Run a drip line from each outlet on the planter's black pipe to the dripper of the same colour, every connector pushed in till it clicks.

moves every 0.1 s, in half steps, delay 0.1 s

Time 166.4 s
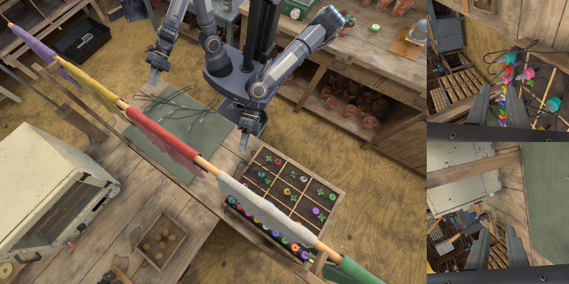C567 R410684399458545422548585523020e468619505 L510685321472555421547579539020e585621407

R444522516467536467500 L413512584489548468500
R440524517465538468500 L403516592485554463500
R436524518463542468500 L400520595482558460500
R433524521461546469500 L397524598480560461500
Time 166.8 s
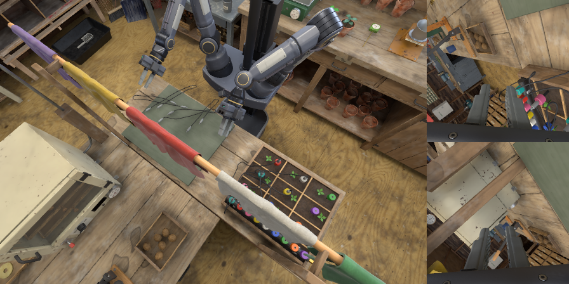C567 R397689402446536424568572486020e459620501 L490689340458555428575565506020e582622403

R428528525461552467500 L399526599478560461500
R421536528458562466500 L399530599478560461500
R411542531459570463500 L399534599478562463500
R406548535464576464500 L399538597477562466500
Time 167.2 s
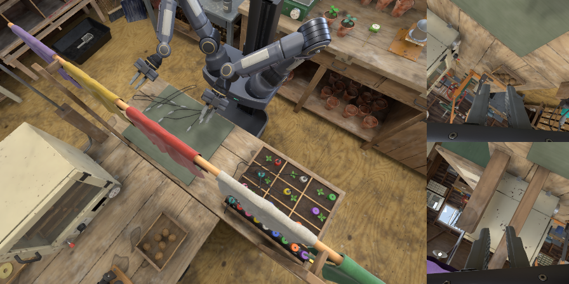C567 R383695406428532439568548445020e444626502 L471694358446558438584543467020e574623395

R405548538466578465500 L402542596479558469500e412524448
R405552538471580466500 L402550596481556471500
R408552539476574468500 L407554592484552474500
R415550534480562473500 L411560589486550477500
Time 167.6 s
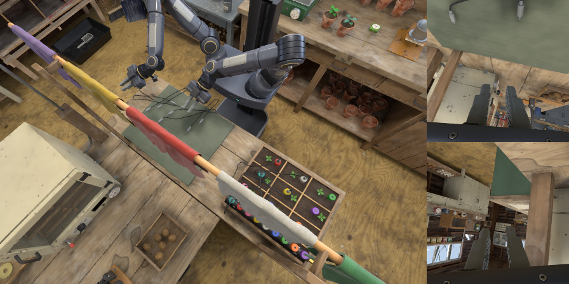C567 R362706414413542476534517407020e424639495 L450704378438563454569517430020e555627385

R430540529484546480500 L414572588490546478500
R455524518492526488500 L418582580493538479500
R480508509497512497500 L433586564497528480500
L451586547502518482500e411558493
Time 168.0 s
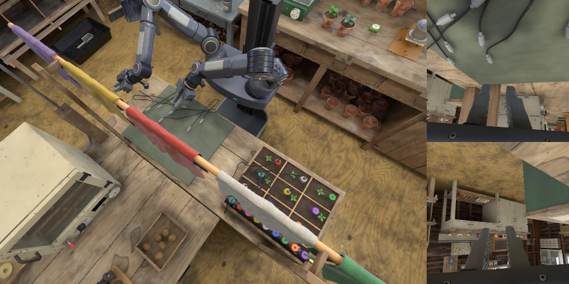C567 R349714419415552497506506400020e415647489 L430722397437572470544501410020e526639382

L468572528504510488500e435550491
L484546514504504492500
L496520506
L501506502
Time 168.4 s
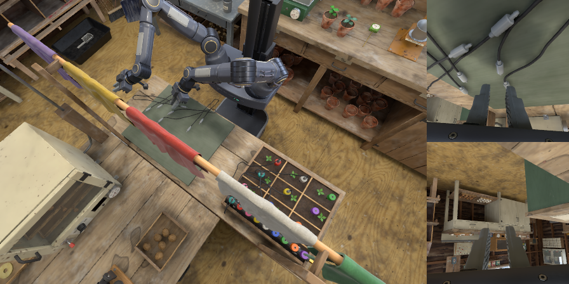C567 R349714419415552498506505400020e415647489 L426733401441577474540500408020e517646381

hold
hold
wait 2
R504496499 L506498498
R504494499
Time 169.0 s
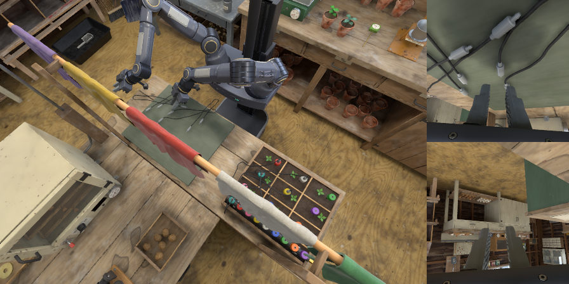C567 R349714419414552498506505400020e415647489 L425734401441577474540500408020e516646381

hold
hold
hold
L492518494500490500500
L481538488500480500500
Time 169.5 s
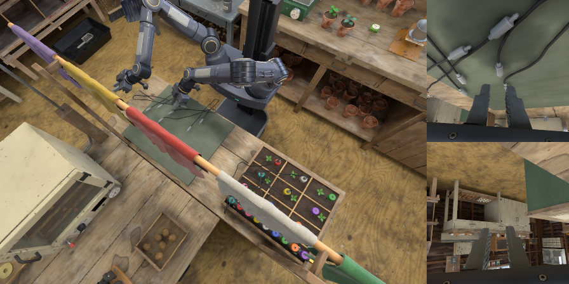C567 R349714419414552498506506400020e415647489 L426734401441577474541500409020e515647382

L478546486500480500500
L481542490500484500500
L489534493500490500500
L497524497
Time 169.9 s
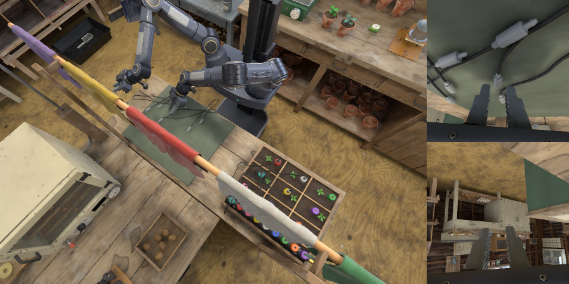C567 R349714419414552498506505400020e415647489 L421743398446577466552500415020e507654384

L502512499
L502502499
hold
L503498501501500502480
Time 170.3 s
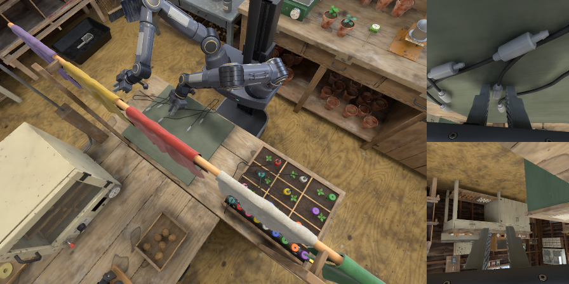C567 R349714419414552498506505400020e415647489 L420746398446577466553500415020e506655384

hold
hold
hold
hold
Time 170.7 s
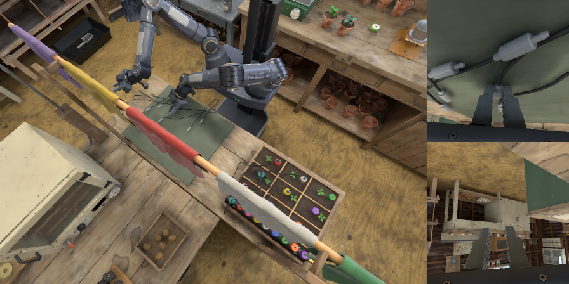C567 R349714419414552498506505400020e415647489 L420746398445577466553500415011e506655384

hold
L502488499498500501500
L502474495497500503500
L507446483496498508500
R504498501 L513422466495498510500
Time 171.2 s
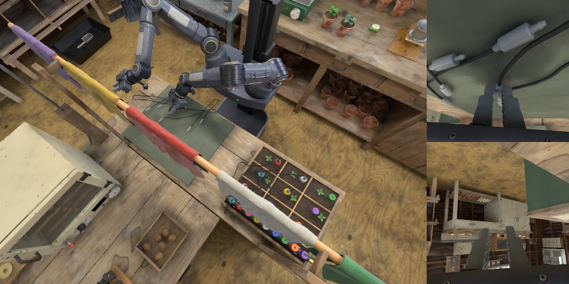C567 R349714419414552498506505400020e415647489 L421741396444575465554500416011e509651384

R514500497 L525410438495494510500e566456477
R526504491499498498500 L538416415496488508500
R553508477501494496500e499502492 L551432399499486504500
R584512466502488493500e502500487 L563444391501484502500
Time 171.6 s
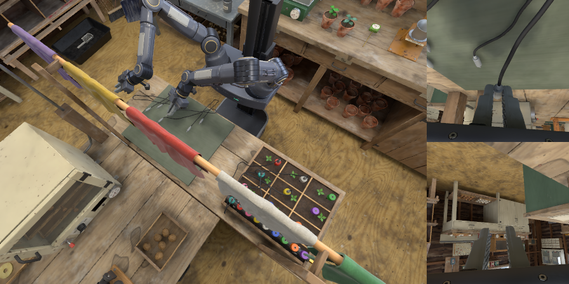C567 R354715417415553496508505400020e415647488 L427723380442571459559502419011e524642379

R611516454502482489500e505494483 L575464393504484499500
R630518448503474484500e509490482 L588476395504484494500
R636518446503468480500e509490482 L598490406506484494500
R637520443505466477500e504494482 L607498413508484493500
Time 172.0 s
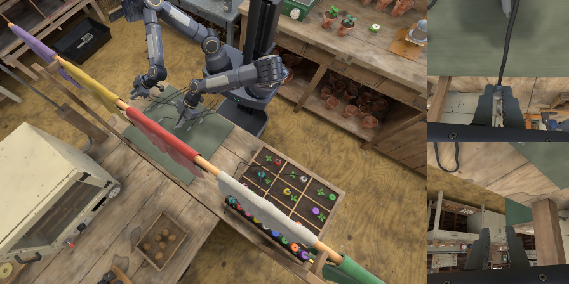C567 R376718407422560485523506403020e416646485 L442718360448573455567502426011e538638375

R636526441504464475500e498504475 L615500423506484492500
R631536443504462475500e491514469 L617500429504484492500
R606546452503468480500e481526464 L603492438501482496500
R583556458502474482500e476536457 L586484442499482496500
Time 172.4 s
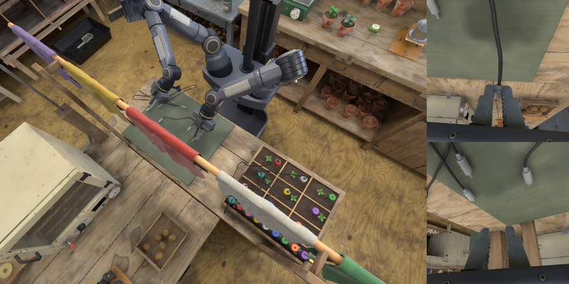C567 R405726394441574467550502413020e415647478 L467718342458577452576501435011e559633376

R548548473502484489500e479534465 L556484459497486499500
R519530487 L530490477497492499500
R505512496 L512494492
hold
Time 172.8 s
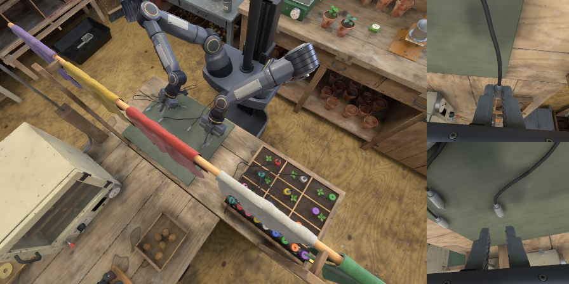C567 R411734390447577464556500417020e412652473 L475716336462577448580500441011e564631378

hold
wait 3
R499500503 L501500502
hold
hold
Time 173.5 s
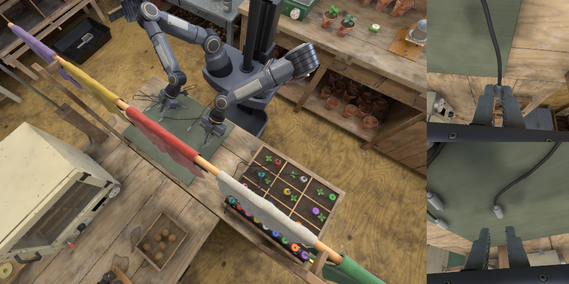C567 R411734390447577464556500417020e412652473 L475716336462577448581500441011e564631378

hold
R492510494500488500500
R483522487500478500500
R480530486498474501500
